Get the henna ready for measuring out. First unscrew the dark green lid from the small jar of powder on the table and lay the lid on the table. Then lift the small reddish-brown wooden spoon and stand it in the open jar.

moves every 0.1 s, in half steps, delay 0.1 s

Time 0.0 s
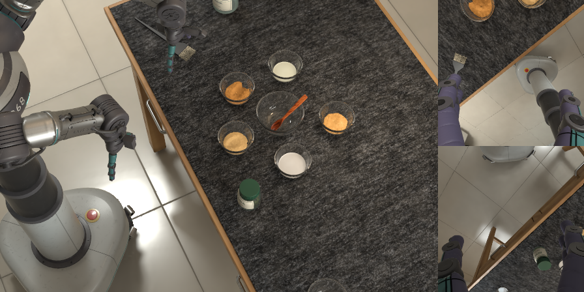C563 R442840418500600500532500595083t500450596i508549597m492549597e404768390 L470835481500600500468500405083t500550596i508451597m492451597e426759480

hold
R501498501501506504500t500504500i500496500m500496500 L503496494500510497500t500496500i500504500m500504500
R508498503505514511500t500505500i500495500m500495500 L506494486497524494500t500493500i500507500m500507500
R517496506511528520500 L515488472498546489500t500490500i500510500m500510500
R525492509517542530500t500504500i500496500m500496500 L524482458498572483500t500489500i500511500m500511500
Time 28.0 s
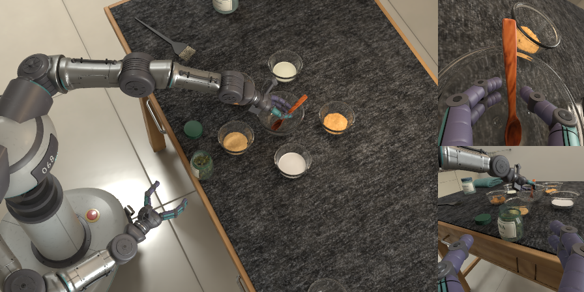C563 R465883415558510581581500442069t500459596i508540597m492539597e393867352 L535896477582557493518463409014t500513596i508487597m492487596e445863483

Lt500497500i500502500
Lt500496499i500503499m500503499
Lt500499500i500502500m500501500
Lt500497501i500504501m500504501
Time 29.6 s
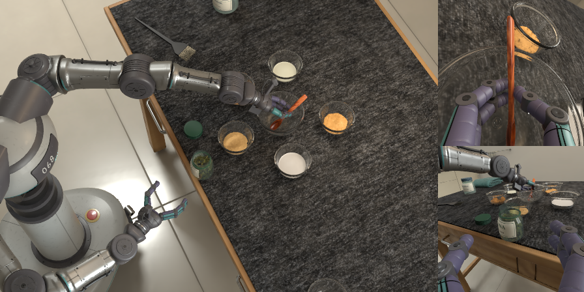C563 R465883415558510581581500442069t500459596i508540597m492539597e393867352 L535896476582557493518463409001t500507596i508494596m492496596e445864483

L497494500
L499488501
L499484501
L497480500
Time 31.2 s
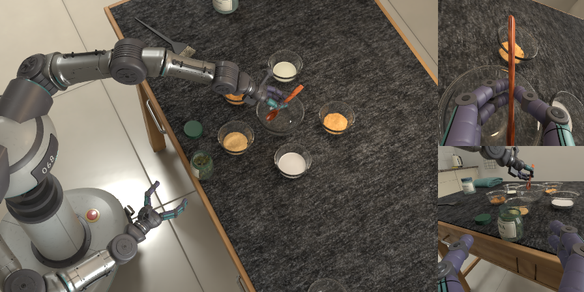C563 R465883415558510581581500442069t500459596i508540597m492539597e393867352 L530879474584553493512469406001t500507596i508494596m492496596e440844482

L458452473521526475500
L454462469518532475500
L449472463515534475500e466450513
L443478457512536472500e466458507
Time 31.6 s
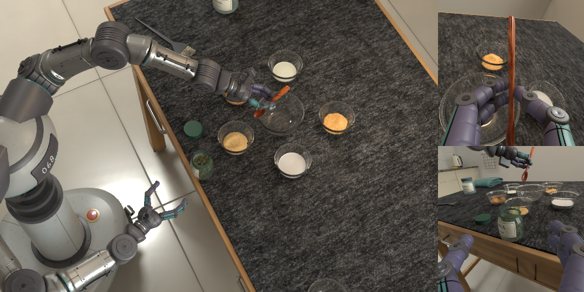C563 R465883415558510581581500442069t500459596i508540597m492539597e393867352 L520870467590539481487483402001t500507596i508494596m492496596e432830484

L438484451511536471500
L434488450509536472500
L429492446508534471500
L428496444505534470500
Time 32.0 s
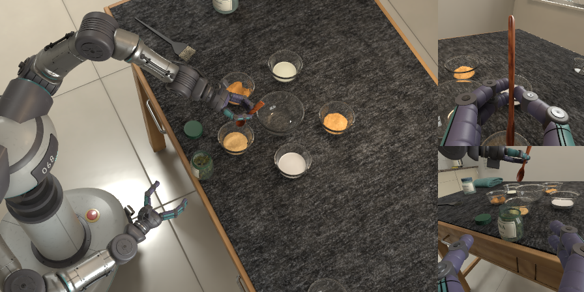C563 R465883415558510581581500442069t500459596i508540597m492539597e393867352 L506867456589521459459497409001t500507596i508494596m492496596e425823483

L428500444502532473500
L430500443501530475500i500505498m500503499
L432504446502528479500
L438506451502524484500e494496479
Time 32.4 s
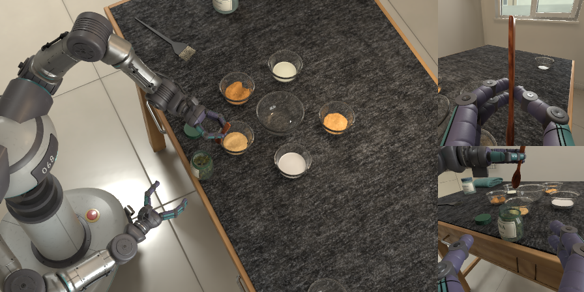C563 R465883415558510581581500442069t500459596i508540597m492539597e393867352 L491867443580506440440508421001t500507596i508494596m492496596e423821480

L453504465502518490500
L470502476503512494500
L486502488
L496500496500502500500
